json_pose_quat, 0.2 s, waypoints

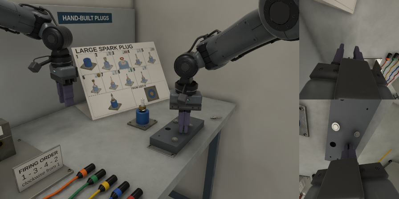R 295 -333 47, 0 0 -100, -28 -96 0, 4. L 441 40 112, 0 0 -100, -85 -52 0, 33. Base. Camera -300 -93 387, 91 -19 -36, -20 -98 1
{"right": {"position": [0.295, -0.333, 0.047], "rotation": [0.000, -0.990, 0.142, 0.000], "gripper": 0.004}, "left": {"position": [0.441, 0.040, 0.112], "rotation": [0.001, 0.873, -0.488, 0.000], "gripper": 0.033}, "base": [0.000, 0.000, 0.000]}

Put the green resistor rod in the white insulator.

{"right": {"position": [0.295, -0.333, 0.048], "rotation": [0.001, -0.990, 0.142, -0.001], "gripper": 0.000}}
